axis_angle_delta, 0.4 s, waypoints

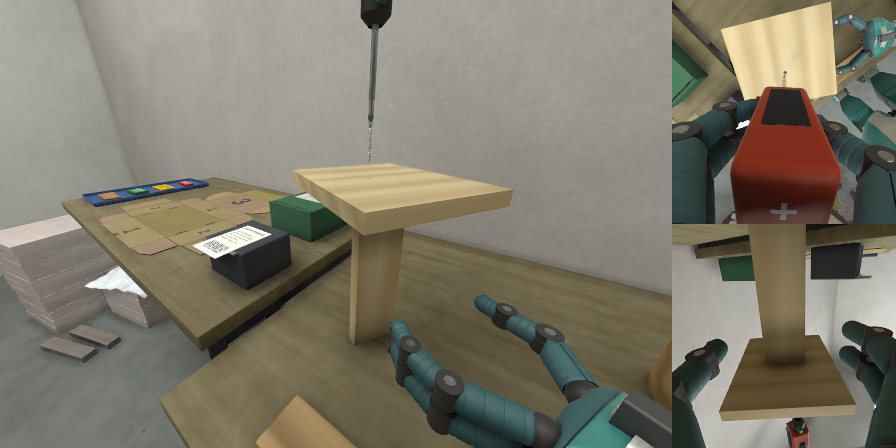R 387 68 896, 49 87 0, -87 49 0, 95, tips 0 -57 146, 12 55 146, -12 55 147. L 432 189 1225, 2 0 -100, -71 -71 -2, 35, tips 0 26 145, 12 -25 146, -12 -25 146. Base. Head 36 22. Camera 183 54 1069, 75 54 -38, 59 -81 0

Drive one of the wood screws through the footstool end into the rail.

right position: 3.5 6.2 -2.2; gripper: 9.5; thumb: 0.0 0.0 0.0; index: 0.0 0.0 0.0; middle: 0.0 0.0 0.0
left position: 0.0 0.0 0.1; gripper: 2.0; thumb: 0.0 -4.5 -2.4; index: 0.0 3.8 -2.0; middle: 0.0 3.9 -2.1
base: 0.0 0.0 0.0
